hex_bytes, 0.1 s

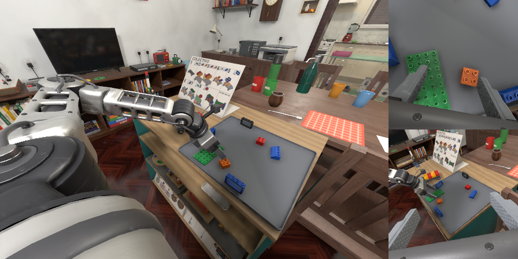R 309 51 25, -17 38 91, 98 -4 21, 110. L 84 362 384, 55 81 20, 34 0 -94, 77. Base. Head 46 36. Camera 432, 0 59 81, 100 0 0

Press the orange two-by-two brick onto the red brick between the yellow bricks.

80080080080080080000081187D81B7F17E880A4BE800800800800800
